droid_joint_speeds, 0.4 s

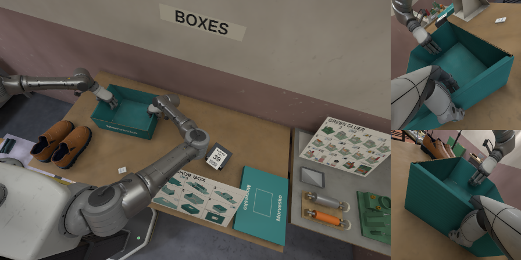R joints 59 44 -73 84 103 -50 -54, 628 -144 47, 0 0 -100, -3 100 0, 5, tips 16 35 134, 25 56 135, 6 56 134, -11 56 132. L joints 61 49 -76 93 92 -53 -40, 616 164 74, 0 19 -98, -3 98 19, 43, tips 13 -19 134, 25 -77 135, 7 -79 135, -12 -76 132. Torso joints 785. Base. Camera 97 -447 1062, 46 3 -89, 23 -97 9

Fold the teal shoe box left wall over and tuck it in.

[0.00, 0.00, 0.00, 0.00, 0.00, 0.00, 0.00, 1.00, 0.000, 0.000, 0.000, 0.000, 0.000, 0.000, 0.000, 0.000, 0.000, 0.000, 0.000, 0.000, -0.02, 0.01, 0.03, -0.02, 0.05, 0.00, -0.06, 0.70, 0.000, -0.006, 0.000, -0.001, 0.011, -0.002, 0.000, 0.008, 0.000, 0.000, 0.008, -0.002, 0.000, 0.000, 0.000, 0.000]
